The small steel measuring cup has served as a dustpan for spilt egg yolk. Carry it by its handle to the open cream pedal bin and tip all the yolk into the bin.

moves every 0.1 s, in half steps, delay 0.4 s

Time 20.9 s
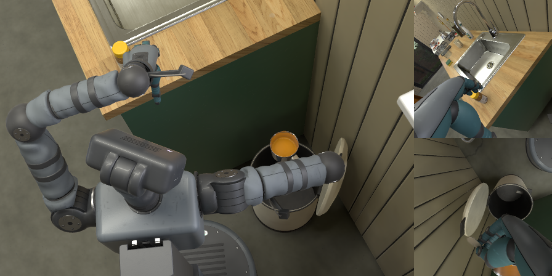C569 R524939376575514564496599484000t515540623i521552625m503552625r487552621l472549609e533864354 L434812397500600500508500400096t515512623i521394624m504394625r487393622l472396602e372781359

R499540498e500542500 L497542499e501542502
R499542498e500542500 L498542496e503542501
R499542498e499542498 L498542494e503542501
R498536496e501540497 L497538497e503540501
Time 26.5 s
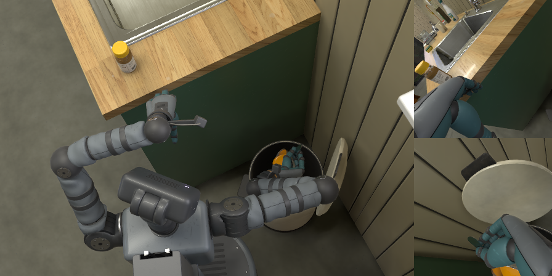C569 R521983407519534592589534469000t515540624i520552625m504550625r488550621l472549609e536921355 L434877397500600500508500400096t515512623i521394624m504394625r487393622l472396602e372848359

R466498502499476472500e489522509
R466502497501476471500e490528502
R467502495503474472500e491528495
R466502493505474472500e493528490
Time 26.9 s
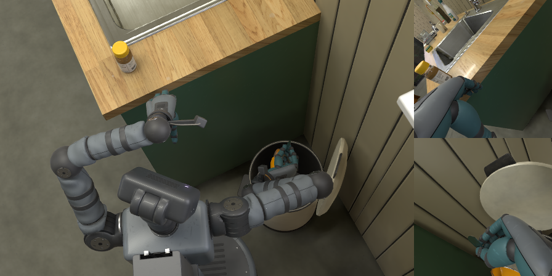C569 R514982409510533594598515484000t515540624i520552625m504550625r488549620l472549609e533925360 L434877397500600500508500400096t515512623i521394624m504394625r487393622l472396602e372848359

R467504490506476473500e494528485
R468508486506476473500e493528483
R471510482508476473500e495526483
R472510480510474474500i499477488r500500501e496524480
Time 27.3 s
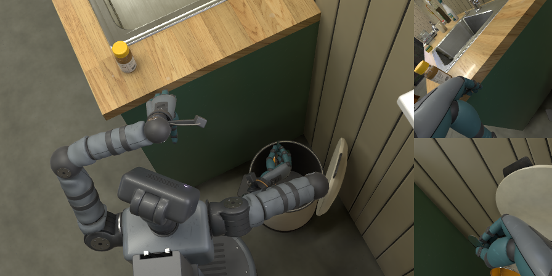C569 R506982409499532595600494504000t515540624i520552625m504550625r488549620l472549609e530931361 L434877397500600500508500400096t515512623i521394624m504394625r487393622l472396602e372848359

R473512479510474474500e496522476
R474514476513476475500t501535480m501486490r501498499e495524474
R477514473513476475500e495522474
R481516471513474475500e497518473
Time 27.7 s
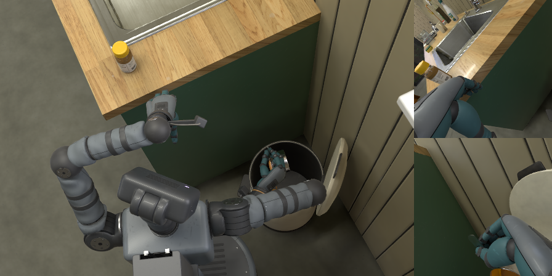C569 R498984406486528595593470523000t515540624i520552625m504549624r488548620l472549609e529937358 L434877397500600500508500400096t515512623i521394624m504394625r487393622l472396602e372848359

R483518470516474476500m500488492e496518471
R485520470516476478500e493522473
R488520468517476479500e493520473
R490520467519476479500e490520472
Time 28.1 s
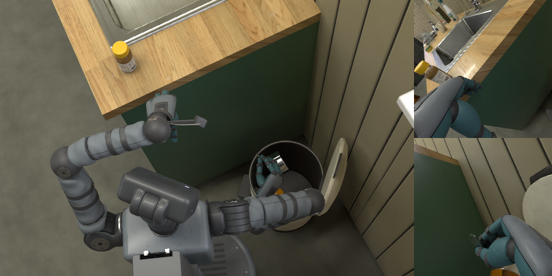C569 R493988400473523593579450536000t516540624i521552625m505549624r488547620l472549609e528943352 L434877397500600500508500400096t515512623i521394624m504394625r487393622l472396602e372848359

R493522468517476479500e488522472
R497520473515480485500e488518477
R498514479512486488500e490516482
R499506487508492492500
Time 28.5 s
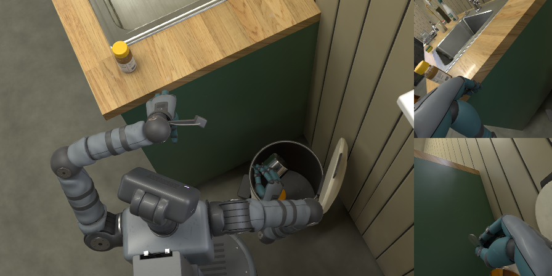C569 R489992394459517589561433541000t516540624i521552626m505550624r489548620l472549609e526947346 L434877397500600500508500400096t515512623i521394624m504394625r487393622l472396602e372848359

Rt501535481i498476487r499500500
hold
hold
hold
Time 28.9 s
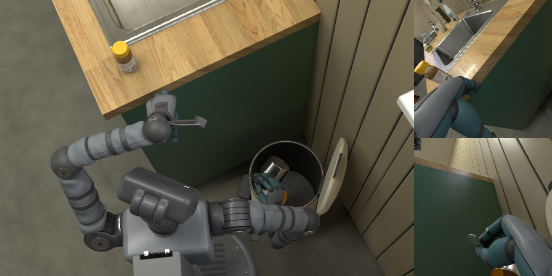C569 R488996388448513585548422541000t516540624i521552626m505550624r489547620l472549609e524951341 L434877397500600500508500400096t515512623i521394624m504394625r487393622l472396602e372848359

Rt500535481r501498500
R501498502
hold
hold
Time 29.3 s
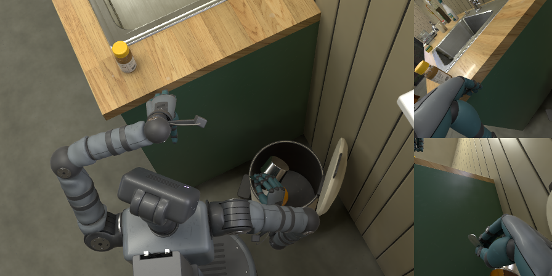C569 R488996388448513584547422541000t516540624i521553626m505550624r488548620l472549609e524952340 L434877397500600500508500400096t515512623i521394624m504394625r487393622l472396602e372848359

hold
hold
Rm500488493r500498499
hold
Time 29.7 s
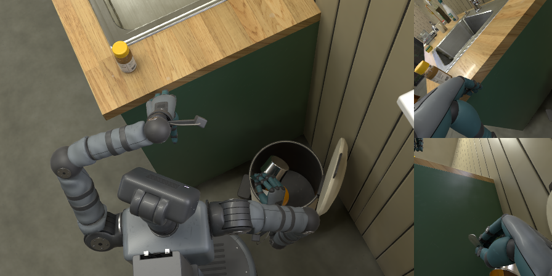C569 R489996388448513584547422541000t516540624i521552626m505549624r488547620l472549609e524951341 L434877397500600500508500400096t515512623i521394624m504394625r487393622l472396602e372848359

hold
Rm502487491r500498499
hold
hold
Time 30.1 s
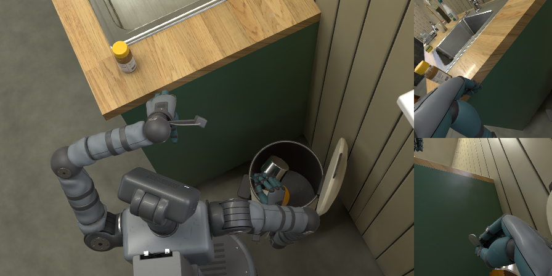C569 R489996388448513584547422541000t516540624i521553626m504549624r488547620l472549609e524951341 L434877397500600500508500400096t515512623i521394624m504394625r487393622l472396602e372848359

hold
hold
hold
hold
